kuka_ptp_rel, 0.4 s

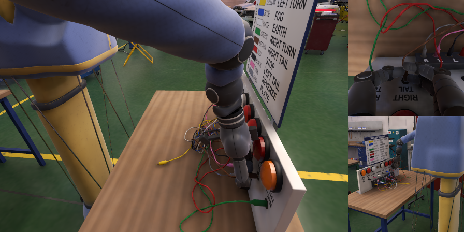R joints 94 61 -119 109 -54 -19 49, 737 -436 126, 28 -2 -96, 8 100 0, 0, tips 0 -15 161, 15 2 160, -15 13 160. Torso joints 895. Base. Camera 624 -798 538, -16 83 -53, 99 16 -6

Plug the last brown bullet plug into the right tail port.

PTP_REL {A1 0.57, A2 -0.71, A3 -0.69, A4 -0.79, A5 0.52, A6 0.34, A7 -0.09}
SET_torso({t1 -2.1})
